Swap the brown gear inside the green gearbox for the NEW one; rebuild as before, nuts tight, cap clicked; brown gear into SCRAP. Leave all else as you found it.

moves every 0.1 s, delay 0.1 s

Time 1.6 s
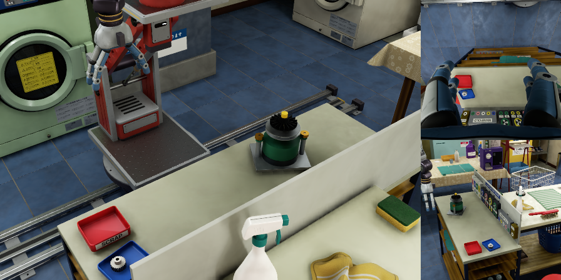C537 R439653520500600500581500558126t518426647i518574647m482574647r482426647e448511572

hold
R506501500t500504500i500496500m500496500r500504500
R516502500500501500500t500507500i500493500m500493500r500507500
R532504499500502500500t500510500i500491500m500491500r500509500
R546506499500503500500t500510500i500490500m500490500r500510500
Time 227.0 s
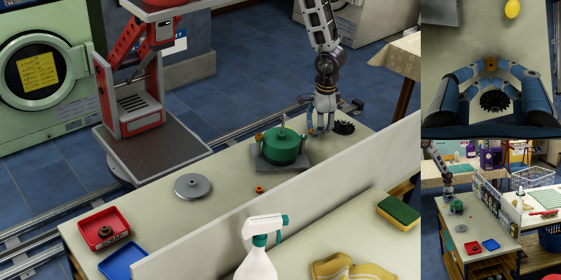C537 R589722553500600500479500598021t518483647i518519647m482508644r482492644e549578581

R499484499
R496471493500498500500
R492462484501495500500
R486458471501491500500
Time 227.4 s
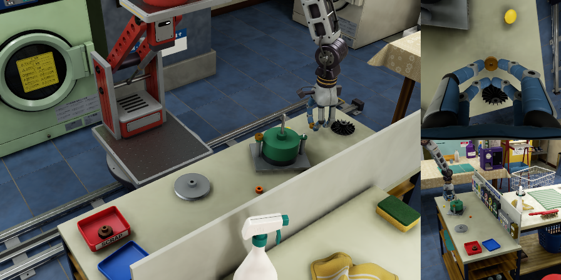C537 R588713551500600500477500597021t518483647i518519647m482508644r482492644e548572581

R481462460500487500500
R478470455500485500500
R478478455500485500500
R483490465500489500500
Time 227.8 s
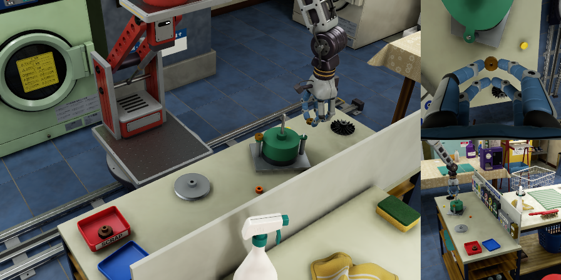C537 R580699534500600500459500591021t518483647i518519647m482508644r482492644e538561574

R489500477500493500500
R495504490500496501500
R498501497
R500499500499500500500
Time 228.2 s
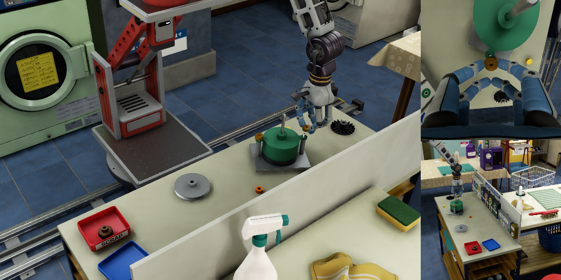C537 R576698526500600501450499587021t518483647i518519647m482508644r482492644e534562568

hold
hold
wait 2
R499501499
R498502498
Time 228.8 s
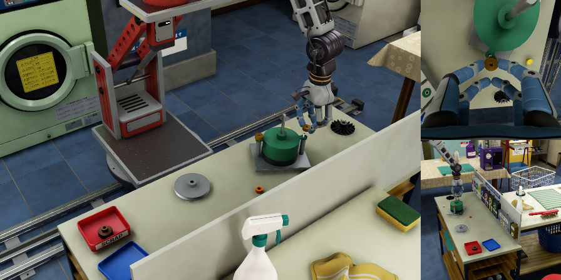C537 R575698525500600500450500587021t518483647i518519647m482508644r482492644e534561568

R497503497
R497503497
R497504498
R498505499
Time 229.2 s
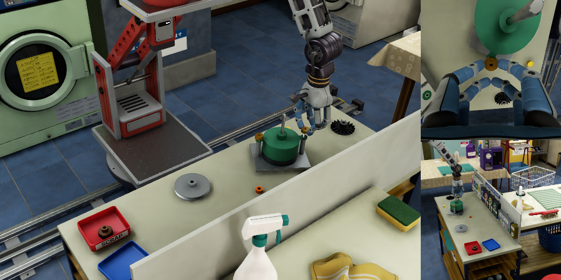C537 R574699524500600500450500587021t518483647i518519647m482508644r482492644e533562567

R500506500
R500506500
R500505500
hold
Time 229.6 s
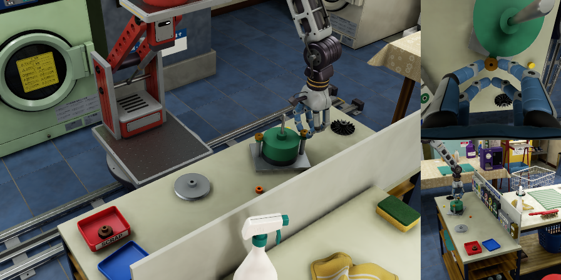C537 R574701524500600500450500587021t518483647i518519647m482508644r482492644e533564567

hold
hold
R501500498500511500500t500507497i500488495m500498499r500502499
R501500496500525500500t500511495i500481492m500492496r500508496
R501500493500540500500t500514495i500479491m500490495r500511495
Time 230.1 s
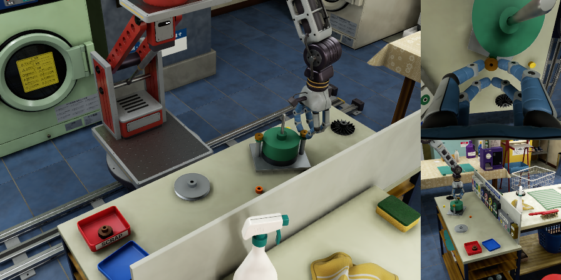C537 R574702524500600500456500590020t518483647i518519647m482508644r482492644e533565567

R500500492500552500500
R498500491500557500500
R496500492501558500500m500491496
R495500493501558500500
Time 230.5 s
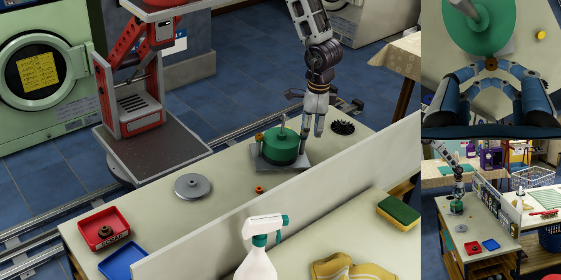C537 R574702521500600500524500597019t518484647i518519646m482506643r482494643e533566565

R493500494500558500500
R492500495500558501500
R491500497501558501500t500510496i500484494m500493497r500507497
R491500499500558500500t500503499i500494498m500498499r500502499
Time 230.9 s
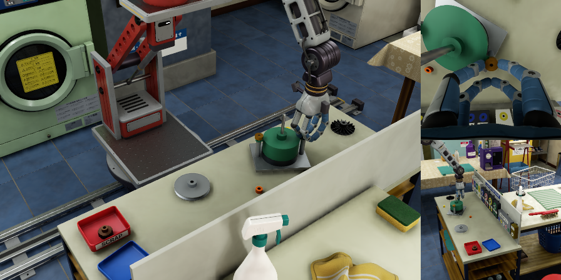C537 R572702518500600500589500545019t518484647i518519646m482506643r482494643e531566564

R492500501500554500500t500499500i500499500m500501500r500499500
R496500501500534500500i500501500
R500500500500508500500t500499500m500501500r500499500
R504499500500479500500t500499500i500501500
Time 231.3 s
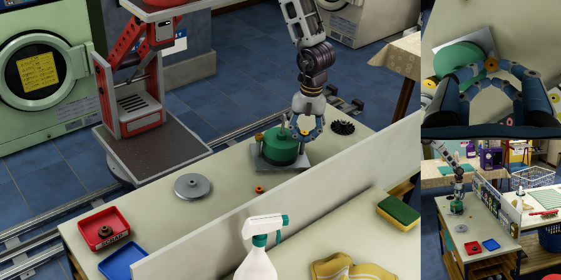C537 R569702518500600500597500476023t518482647i518521647m482507643r482493643e530565563

R507500500500458500500t500497500i500502500m500503500r500497500
R508500501500449500500t500495499i500505499m500509501r500491501
R508500502500447500500i500504500m500512503r500488503
R508500504500447500500t500498500i500502500m500511503r500489503
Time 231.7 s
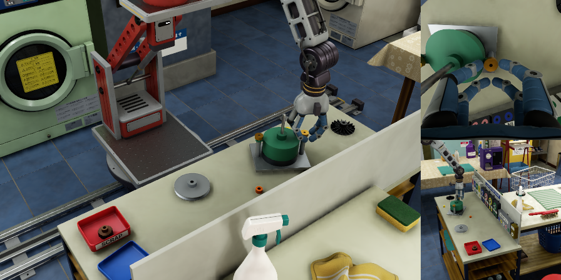C537 R571702518500600500597500525028t518479647i518523646m482511643r482489643e531566563

R507500505500446500500m500507502r500493502
R505500506500446499500i500498500m500504501r500496501
R503500507500447499500
R502500508500447500500
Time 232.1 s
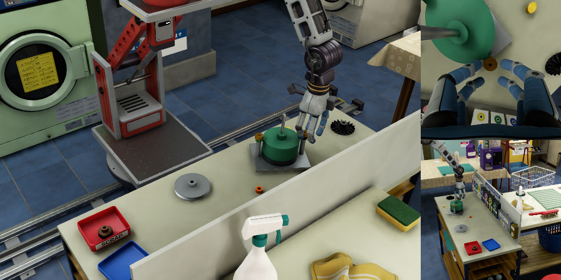C537 R574702520500600500550500586032t518476647i518525646m482521646r482479646e532567565

R501500508499447500500t500502500m500499500r500501500
R500500508500447500500t500505500i500496500m500495500r500504500
R498500507500450500500t500505500
R499500504500469500500t500505500i500495500m500495500r500504500
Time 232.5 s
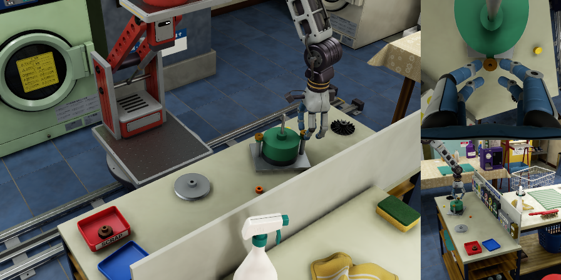C537 R574702524500600500475500597028t518479647i518523646m482521647r482479646e533565566

R500499501500493500500t501500500i500496500m500495500r500504500
R501500497500521500500t500502499i500499500m500499500r500501500
R502500494500542500500t500507498i500493498m500493498r500506498
R501500492500551500500t500513495i500486494m500487494r500513494
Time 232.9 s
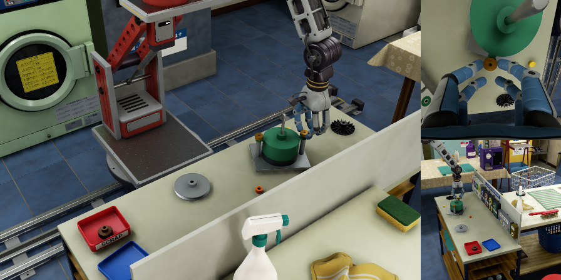C537 R574702524500600500461500592023t519480647i518519647m482515647r482484646e533565567

R499500492500553500500t500516494i500480492m500483492r500518492
R498500492500554500500t500510496i500487495m500493497r500507497
R497500493500554500500t500508497i500489496m500500501r500500501
R495500494500553500500t500507497i500491497m500502501r500498501
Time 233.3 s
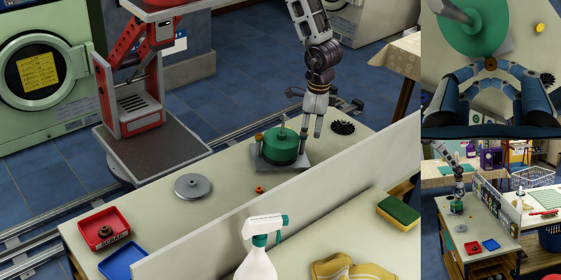C537 R574702521500600500536500593020t518482646i518518646m482506642r482494642e533566565

R494500495501553500500t500508497i500489496m500499499r500501500
R493500496501553500500t500507498i500491497m500501500r500499500
R492500497500554500500t500506498i500493498m500499500r500501500
R492499499500554501500t500502499i500497499m500500501r500500499
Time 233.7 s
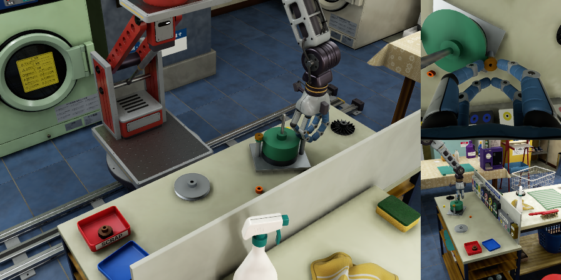C537 R572702518500600500592499540020t518482646i518518646m482507643r482492643e531567564

R493500500500550501500t500499500i500500499r500499500
R496500500500531500500i500501500m500501500
R499500500500507500500t500499500m500502500
R503500500500479500500i500501500r500498500
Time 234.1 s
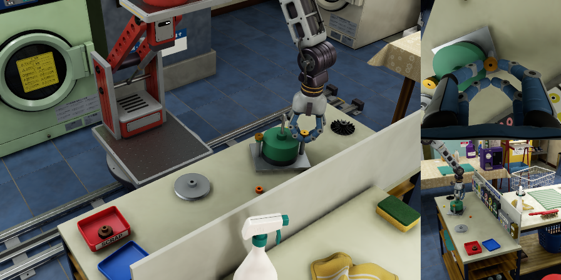C537 R569702518500600500597500476023t518480647i518520646m482507644r482491643e530565563

R507500500500458500500t500497500i500503500m500504500r500496501
R508500501500448500500t500496500i500504500m500504500r500496501
R508500502500447500500t500497500i500503500m500505500r500495501
R507500504500447500500t500499500i500501500m500509502r500492502
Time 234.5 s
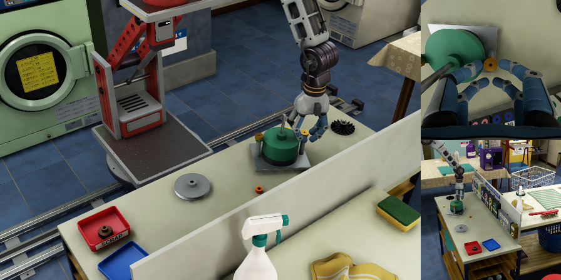C537 R571702518500600500597500525029t518478647i518522646m482511644r482488644e531566564

R506500505500447500500t500501500i500499500m500509502r500492502
R505500506500446499500i500499500m500507502r500493502
R504500507500446499500m500504501
R502500508500447500500m500503501r500497501
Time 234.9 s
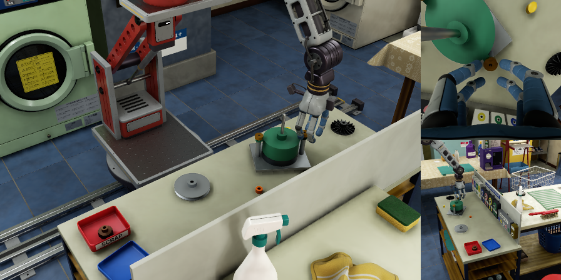C537 R574702520500600500551500586030t518477647i518523646m482520646r482480646e532567565

R501500508500447500500t501502500i500499501m500500501r500501501
R499500508500447500500t501505499i500496500m500496500r500504500
R498500507500450500500t500505500i500495500m500495500r500505500
R499500504500469500500t500505500i500494500m500495500r500505500
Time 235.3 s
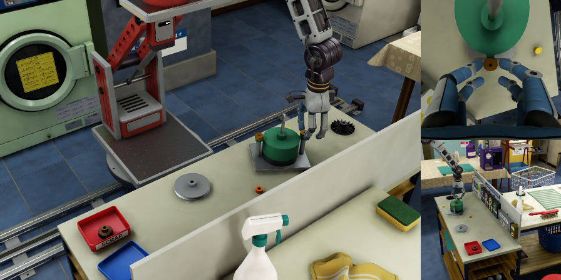C537 R574702523500600500475500597026t519479647i518522647m482521647r482479647e533565566

R500500501500493500500t500499500i500495500m500495500r500505500
R501500497500521500500t500503498i500495498m500496498r500504498
R502500494500542500500t500509497i500488495m500490496r500511496
R502500492500551500500t500515495i500482492m500484493r500516493
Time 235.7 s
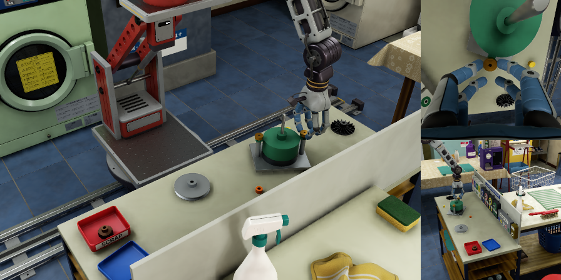C537 R574702524500600500461500592022t519480647i518518647m482515646r482485646e533565566

R500499492500553500500t500514495i500481492m500486494r500514494
R498500492500554500500t500515495i500479492m500490496r500510496
R497500493500554500500t500515494r500509496
R496500494500553500500
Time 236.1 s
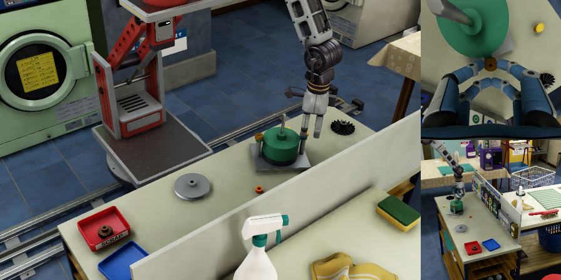C537 R574702521500600500536500593019t519482646i518518646m482506642r482494643e533566565

R495500494500553500500
R493500495500553500500
R492500497501554500500t500511496i500484494m500494497r500507497
R492499499501554500500t500504499i500494498m500498499r500502499
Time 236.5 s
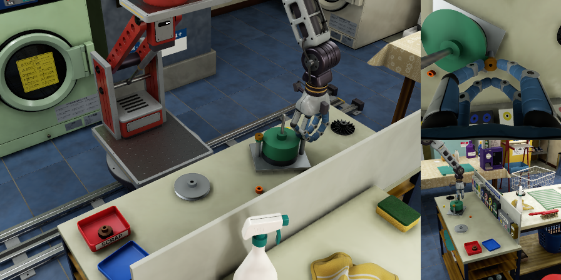C537 R572702518500600500592500540019t519483646i518518647m482506643r482494643e531566564

R493500500500550501500t500499500i500500499m500501500r500499500
R495500500500531501500i500501500
R498500500500512500500t500499500m500501500r500499500
Rm500501500r500499500
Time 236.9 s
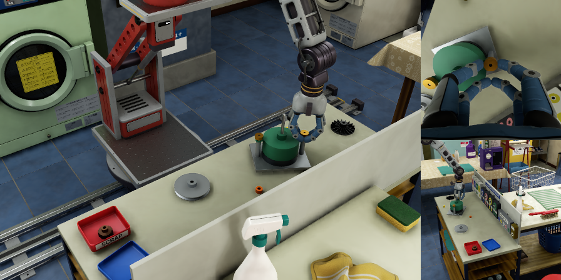C537 R569702518500600500597500476023t519481647i518519647m482507643r482493643e530566563

Rt500497500i500502500m500503500r500497500
Rt500495499i500505499m500509501r500491501
Rm500511502r500488502
Rt500499500i500502500m500510503r500489503
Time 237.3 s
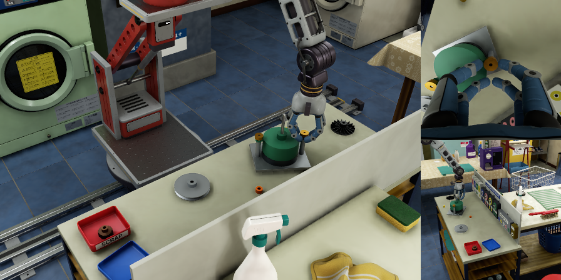C537 R569702518500600500596500473028t519478647i518522647m482511643r482489643e530565563

Rm500507502r500493502
R500500500500499500500i500499500r500496501
R501500500500495500500i500499500m500503501
R504500500500477500500
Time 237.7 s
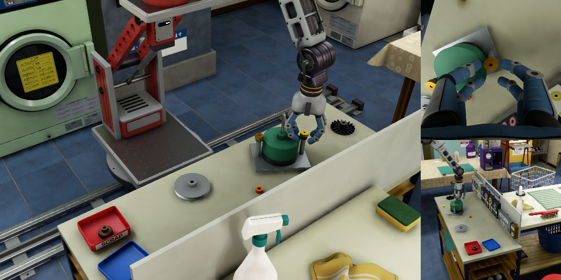C537 R569702518500600500597500474031t519477647i518524646m482521646r482479646e530565563

R507500500500458500500
R508500501500449500500
R508500502500447500500
R507500504500446500500
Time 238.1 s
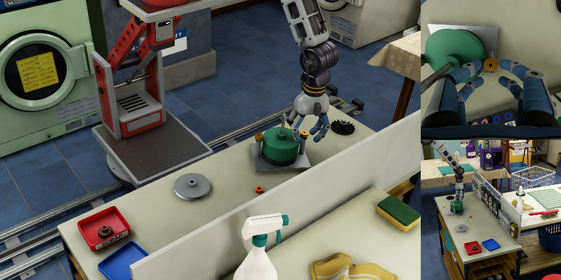C537 R571702518500600500597500525030t519477647i518523646m482523647r482478646e531566564

R506500505500447500500
R505500506500447500500
R504500507500447499500
R502500508500447499500
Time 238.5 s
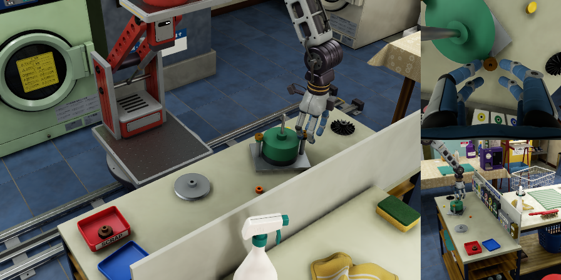C537 R574702520500600500551500586030t519477647i518523646m482523647r482478646e532567565

R501500508500446500500t500502500i500499500m500498500r500501500
R500500508500446500500t500505500i500496500m500495500r500504500
R498500507500450500500t500505500i500496500
R498500504500469500500t500505500i500496500m500495500r500504500
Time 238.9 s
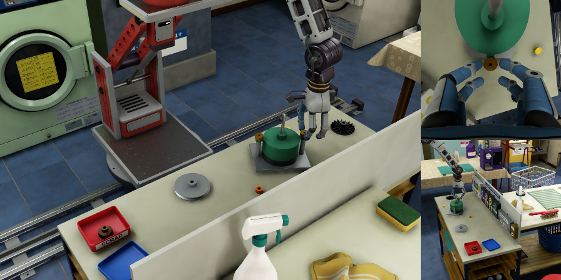C537 R574702524500600501474500597027t519479647i518522646m482521647r482479646e533565566

R500500501500493500500t499500500i500496500m500495500r500504501
R501500497500521500500i500501500r500504501
R502500494500542500500t500504499i500497499m500497499r500502499
R501500492500552500500t500511496i500490496m500491496r500509496
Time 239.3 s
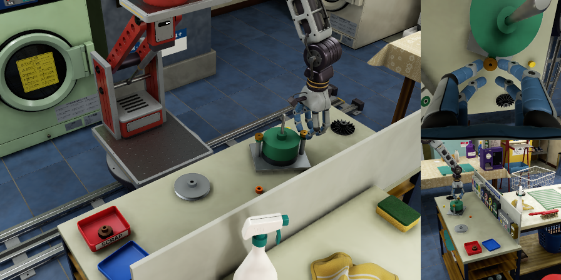C537 R574702524500600500461499592023t518480647i518519647m482515647r482484647e533565566

R500500492500554500500t500515495i500481493m500484493r500515493
R498500492500553500500t500513495i500483493m500487494r500512494
R497500493500553500500t500510496i500486495m500496498r500504498
R495500494500553500500m500498499r500502499
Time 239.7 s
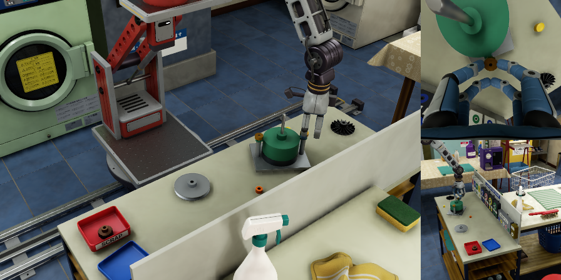C537 R574702521500600500536500593020t518482647i518518646m482505642r482493642e533566565

R494500495500554500500t500511496i500486495m500497499r500503499
R493500496501554500500
R493500497501553500500t500509497i500488496
R492500499500553501500t500503499i500496499m500499500r500501500
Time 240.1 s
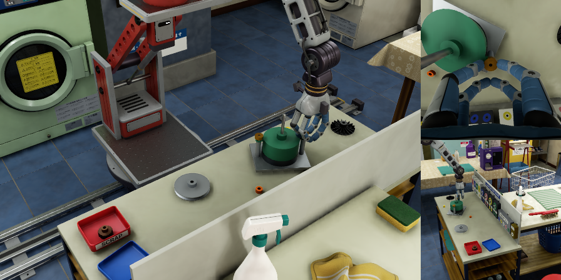C537 R572702518501600500592499540020t518482647i518518646m482506643r482493643e531567564

R493500500500550501500t500499500i500501500m500501500r500499500
R495500500500531500500
R499500500500508500500t500499500i500501500m500501500r500499500
R503500500500480500500i500501500m500501500r500499500
